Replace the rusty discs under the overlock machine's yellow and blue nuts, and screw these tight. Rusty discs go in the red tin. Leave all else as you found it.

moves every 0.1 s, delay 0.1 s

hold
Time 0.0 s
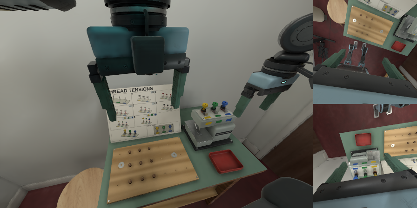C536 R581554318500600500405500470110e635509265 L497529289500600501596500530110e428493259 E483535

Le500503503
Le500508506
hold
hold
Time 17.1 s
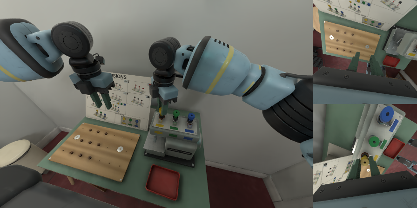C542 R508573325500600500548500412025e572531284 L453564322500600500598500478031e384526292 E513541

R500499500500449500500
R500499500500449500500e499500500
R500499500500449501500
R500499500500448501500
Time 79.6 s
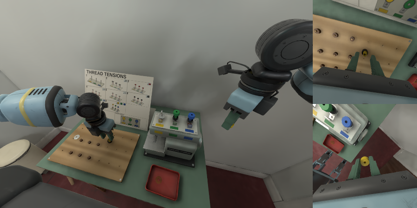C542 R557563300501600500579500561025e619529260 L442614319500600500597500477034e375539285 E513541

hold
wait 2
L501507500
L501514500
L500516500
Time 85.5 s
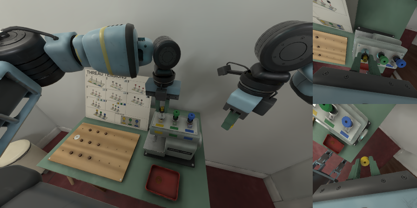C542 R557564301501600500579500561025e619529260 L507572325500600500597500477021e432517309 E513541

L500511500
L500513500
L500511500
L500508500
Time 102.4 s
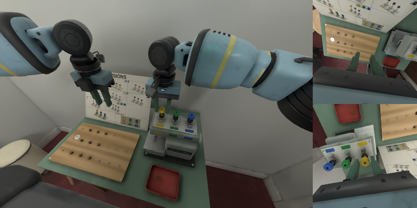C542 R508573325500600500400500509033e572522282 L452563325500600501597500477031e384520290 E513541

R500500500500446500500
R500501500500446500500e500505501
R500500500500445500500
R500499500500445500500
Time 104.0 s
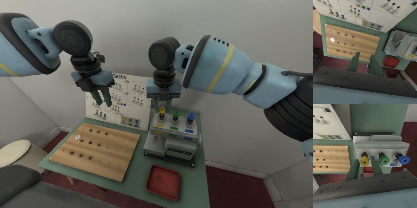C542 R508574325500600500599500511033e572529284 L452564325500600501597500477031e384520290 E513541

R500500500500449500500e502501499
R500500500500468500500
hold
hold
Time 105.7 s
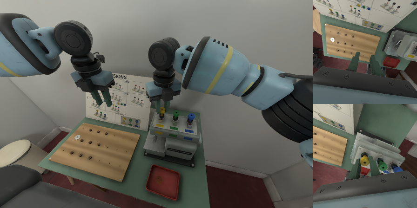C542 R508574325500600500596500527025e572530284 L452563325500600501597500477031e384520290 E513541

R500499501500553500500e501496499
R500499501500553499500
R500499500500553499500
R500500500500552499500e500495499
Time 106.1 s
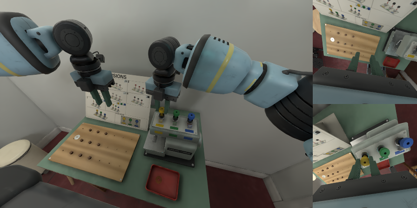C542 R508573325500600500586500449025e572529284 L452563325500600501597500477031e384520290 E513541

R500500500500552500500
R500500500500553500500
R500500500500553499500e499495500
R500500500499552499500
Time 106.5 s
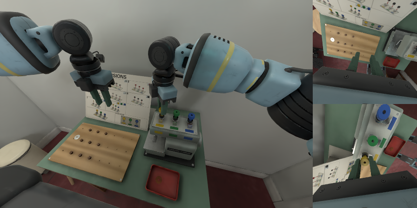C542 R508573325500600500523500403025e572527284 L452563325500600501597500477031e384520290 E513541

R500500500499553500500e500495500
R500500500500553500500
R500500500500553500500e500493498
R500500500500553500500
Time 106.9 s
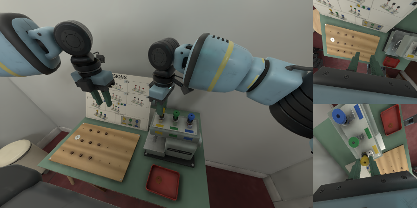C542 R508574325500600500446500416025e572526283 L452564325500600501597500477031e384520290 E513541

R500500499500553500500
R500500499500552500500e500494499
R500500499499552500500
R500500499499553500500
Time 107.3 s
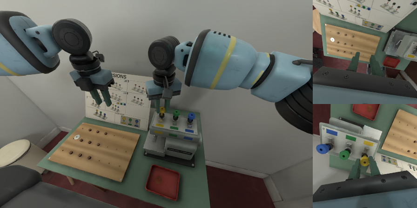C542 R508573325500600500402500480025e572523282 L452563325500600501597500477031e384520290 E513541

R499500499500553500500e499492498
R499500499500553500500
R499500499500552500500
R499500499499552500500e498493498
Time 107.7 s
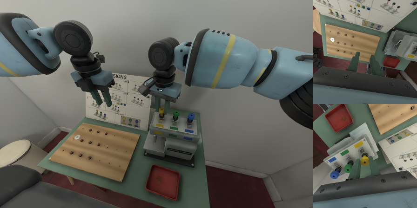C542 R508574325500600500418500557025e571520282 L452563325500600501597500477031e384520290 E513541

R499500499499552500500
R499500499500553499500
R499500500500553499500e496492498
R499500500500540500500
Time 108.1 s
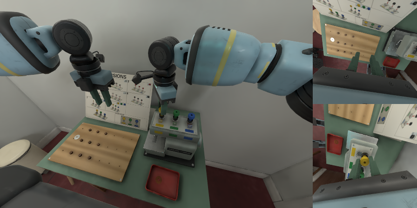C542 R508573325500600500484500599025e571517281 L452563325500600501597500477031e384520290 E513541

R499500500500519500500
hold
hold
hold
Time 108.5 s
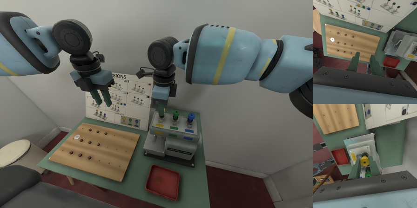C542 R508573325501600500521500598025e570515281 L452563325500600501597500477031e384520290 E513541

hold
R499500500500489501510
R499500500500475501508
R500500500500461500500e500505502
R500500500500451500500
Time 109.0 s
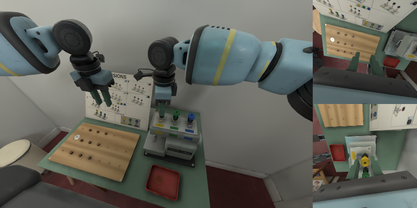C542 R508573325500600500496500600033e571516281 L452563325500600501597500477031e384520290 E513541

R500500500500446500500e501507502
R500500501500445500500
R500500500500446500500e500506502
R500501500500446500500
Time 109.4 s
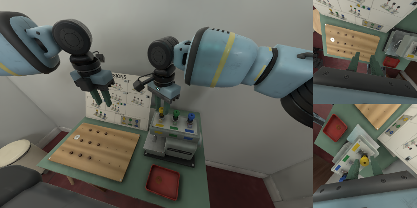C542 R508573325500600500425500566033e571519282 L452563325500600501597500477031e384520290 E513541

R501500500500445501500
R501500500500445500500e502506501
R500500500500446500500
R499500500500445500500e499504501
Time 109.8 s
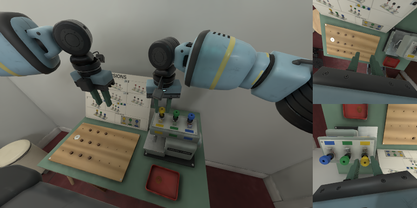C542 R508573325500600500401500488033e572523283 L452563325500600501597500477031e384520290 E513541

R500501500500445500500
R500499500500445500500
R500500500500446500500e499504501
R500500500500446500500
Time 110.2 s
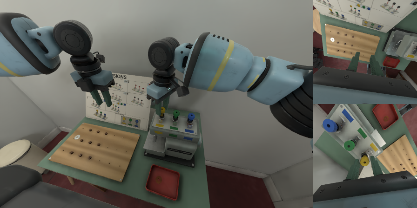C542 R508573325500600500442500418033e572526283 L452563325500600501597500477031e384520290 E513541

R500500500500445500500e500503501
R500500500500445501500
R500500500500446501500
R501500500500446500500e501503500
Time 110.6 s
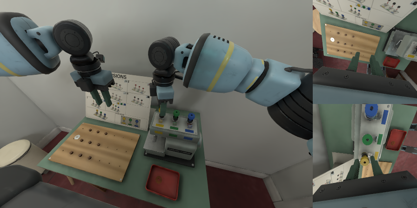C542 R508573325500600499522500402033e572527284 L452563325500600501597500477031e384520290 E513541

R500500500500445500500
R500500500501445500500e499502501
R500501500501446500500
R500500500500445500500e500502500
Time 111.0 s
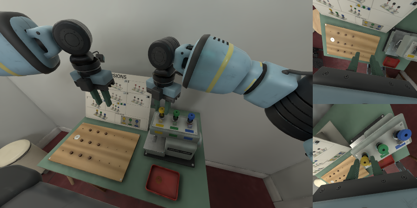C542 R508573325501600500587500450033e572529284 L452563325500600501597500477031e384520290 E513541

R500500500500445500500
R500500500500445500500
R500500500500445500500e500501500
R500500500500449501500
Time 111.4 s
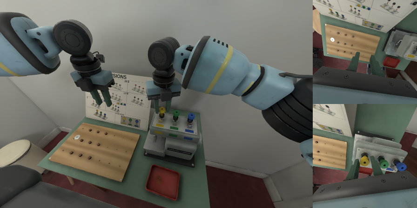C542 R508574325501600500595499531033e571530284 L452563325500600501597500477031e384520290 E513541

R500500500500469501500
R500501500500489500500
hold
hold
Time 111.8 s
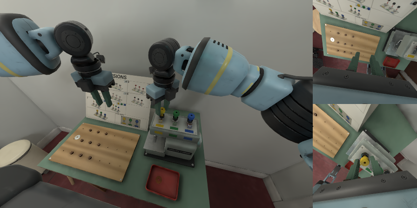C542 R508574325500600500576500565033e572531284 L452564325500600501597500477031e384520290 E513541

hold
R500500500500500500486
hold
hold
hold
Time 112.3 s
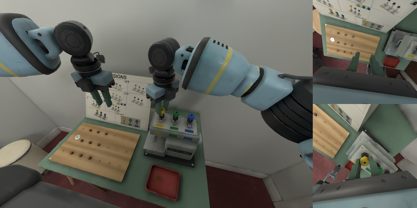C542 R508574325500600500576500565025e571531284 L452564325500600501597500477031e384520290 E513541

R500500500500512500500
R500500500500534500500e500498500
R500500500500548500500
R500500500500552500500e501495499
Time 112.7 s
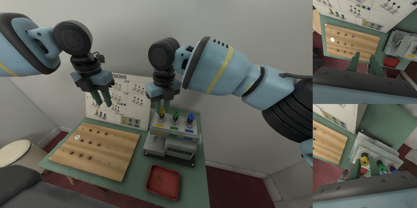C542 R508574325500600500593500536025e572530284 L452563325500600501597500477031e384520290 E513541

R500500500500553500500
R500500500500553500500
R500500500499552500500e499497500
R500500500499553500500
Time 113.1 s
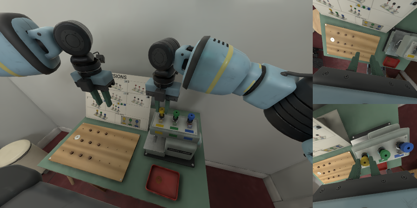C542 R508574325500600500591500458025e572530284 L452563325500600501597500477031e384520290 E513541

R500500500500553499500
R500500500500553499500e500495499
R500500500500552500500
R500500500500552500500
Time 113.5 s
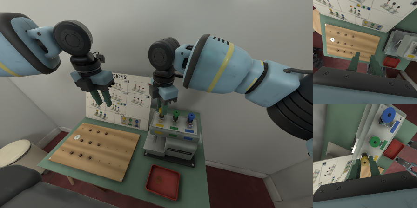C542 R508574325500600500533500406025e572528284 L452563325500600501597500477031e384520290 E513541

R500500500500553500500e500495500
R500500500500553500500
R500500500499552500500
R500500500499552500500e499494499 Le500500500
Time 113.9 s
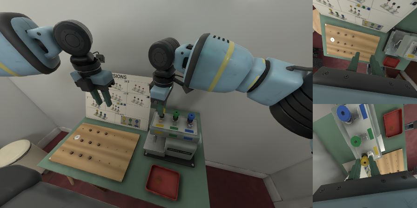C542 R508574325500600500455500411025e572526283 L452563325500600501597500477031e384520290 E513541

R500500500500553500500
R500500500500553500500
R500500500500553500500e499494499
R500500500499553500500
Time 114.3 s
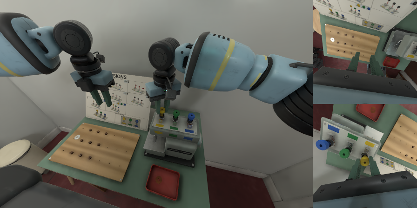C542 R508574325500600500408500461025e572524283 L452563325500600501597500477031e384520290 E513541

R500500500499552500500
R499500500500552499500e499494498
R499500500500552499500
R499500500500553500500e499492498
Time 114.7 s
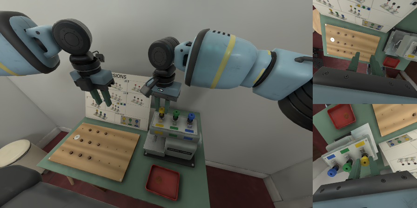C542 R508573325500600500412500548025e571521282 L452563325500600501597500477031e384520290 E513541

R499500500500553500500
R499500500499553500500e498493498
R499500500499553500500
R499500500500552500500e497491498
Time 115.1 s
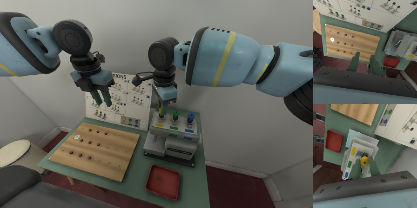C542 R508573325500600500474500597025e571518281 L452563325500600501597500477031e384520290 E513541

R499500500500540500500
R499500500500519500500
hold
hold
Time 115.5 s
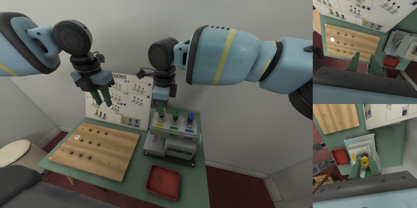C542 R508574325500600500521500598025e571516281 L452563325500600501597500477031e384520290 E513541

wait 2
R499500500500489500510
R499500500500475500508
R499500500500461500500
R500500500500451500500e502506501
